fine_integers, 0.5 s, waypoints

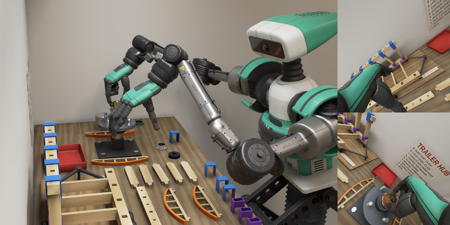R 566 -310 1039, 0 0 -100, 98 18 0, 13, tips 15 27 124, 16 67 125, 7 44 68, -10 40 60, -21 40 54. L 583 110 1095, 0 0 -100, -100 0 0, 96, tips 15 12 123, 21 -106 124, 4 -106 125, -13 -107 122, -28 -104 102. Base. Camera 819 1328 1541, -25 -92 -31, -97 25 2
56621,-30991,103943,-20150,-24074,43,1328,1542,2698,12443,1552,6659,12548,668,4393,6794,-957,3998,5974,-2117,4008,5418,58310,10950,109462,22219,-22186,-28,9600,1508,1198,12309,2107,-10566,12423,401,-10620,12530,-1251,-10689,12154,-2812,-10438,10221,0,0,0

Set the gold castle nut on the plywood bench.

56595,-30947,104497,-16117,-26893,-101,12,1652,4435,11921,1792,4840,11944,671,4395,6319,-1054,4174,5609,-2127,4133,5171,58319,11002,109450,22221,-22184,-31,9600,1508,1198,12309,2107,-10566,12423,401,-10620,12530,-1251,-10689,12154,-2812,-10438,10221,-15,12,-3
